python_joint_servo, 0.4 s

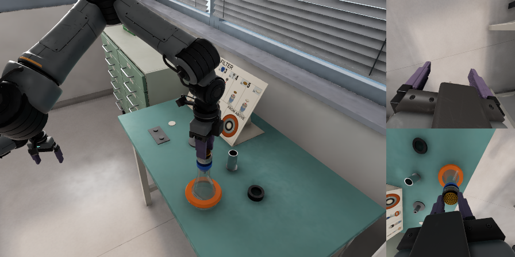R joints 124 28 86 112 66 23 -112, 117 -660 975, 0 0 -100, -83 56 0, 34. L joints 13 -6 -26 78 -2 -92 29, 462 29 638, 0 0 -100, 0 -100 0, 94. Torso joints 346. Base. Camera -415 -592 1478, 78 -5 -62, -7 -100 -1
right.servo_j([2.172, 0.487, 1.499, 1.963, 1.151, 0.396, -1.959])
right.gripper.move(0.034)
left.servo_j([0.220, -0.111, -0.458, 1.355, -0.027, -1.601, 0.498])
left.gripper.move(0.094)
torso.move(0.346)
base.move(0.000, 0.000, 0.000)

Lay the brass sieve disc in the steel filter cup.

right.servo_j([2.165, 0.491, 1.507, 1.965, 1.149, 0.386, -1.970])
right.gripper.move(0.058)
